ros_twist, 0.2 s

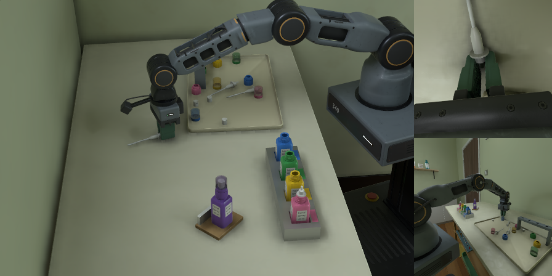R 676 -89 15, 0 0 -100, 0 -100 0, 10. Base. Camera 1086 1373 1082, -27 -76 -58, -93 36 -3

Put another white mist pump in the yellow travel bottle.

twist: {linear: {x: -0.004, y: 0.002, z: 0.067}, angular: {x: -0.13, y: 0.05, z: 0.13}}
gripper: {position: 0.000}
cmd_vel: {linear: {x: 0.000, y: 0.000}, angular: {z: 0.00}}
